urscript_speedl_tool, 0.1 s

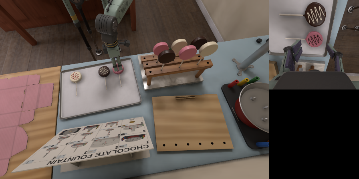R -124 612 435, 0 100 -2, -23 2 97, 79. Base. Camera 694, -3 92 40, 100 4 0

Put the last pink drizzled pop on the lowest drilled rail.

speedl(in_tool([0.004, 0.001, 0.061, -0.04, 0.01, 0.07]), a=5)
rq_move(88)
set_base([0.000, 0.000, 0.00])
